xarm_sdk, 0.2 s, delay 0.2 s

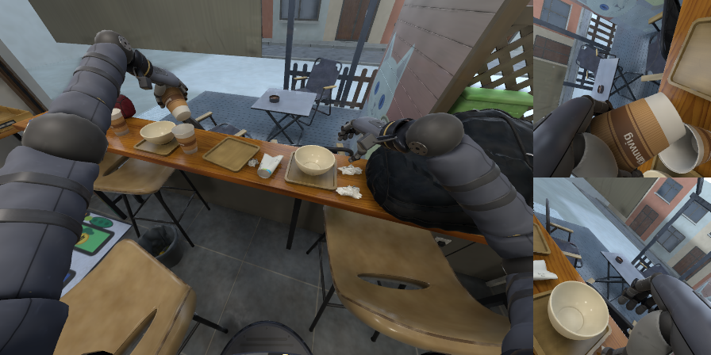R 564 -237 1186, 36 8 -93, 91 19 37, 60, tips 15 10 125, 21 84 125, 4 84 125, -12 85 122, -27 86 109. L 798 350 1225, 32 28 -90, -67 74 0, 63, tips 15 -9 124, 21 -87 125, 4 -87 125, -13 -88 121, -27 -87 110. Base. Head 0 45. Camera 132 0 1494, 71 0 -71, 0 -100 0
right.set_servo_cartesian([564.2, -236.9, 1186.4, 158.1, -0.1, 101.9])
right.set_gripper_position(530)
right.move_thumb(15.0, 9.5, 124.5)
right.move_index(21.0, 84.4, 125.4)
right.move_middle(4.1, 84.4, 125.3)
right.move_ring(-12.4, 84.9, 121.7)
right.move_little(-27.3, 86.5, 109.4)
left.set_servo_cartesian([798.4, 350.5, 1225.3, -179.7, 25.5, -138.0])
left.set_gripper_position(554)
left.move_thumb(15.3, -9.4, 124.4)
left.move_index(20.7, -86.9, 125.0)
left.move_middle(4.0, -87.2, 125.3)
left.move_ring(-12.6, -87.8, 121.4)
left.move_little(-26.8, -86.9, 109.8)
base.move(0.0, 0.0, 0.0)
head.move(0.1, 45.0)

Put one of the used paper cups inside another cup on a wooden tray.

right.set_servo_cartesian([564.1, -237.0, 1186.5, 158.1, -0.1, 101.9])
right.move_thumb(15.1, 9.2, 124.5)
right.move_index(20.9, 84.4, 124.7)
right.move_middle(4.1, 84.6, 125.4)
right.move_ring(-12.4, 84.7, 121.7)
left.set_servo_cartesian([800.8, 353.6, 1220.5, -180.4, 33.3, -137.3])
left.set_gripper_position(552)
left.move_thumb(14.5, -9.3, 124.4)
left.move_index(20.6, -86.4, 125.1)
left.move_middle(3.9, -86.9, 125.2)
left.move_little(-27.6, -90.7, 108.4)
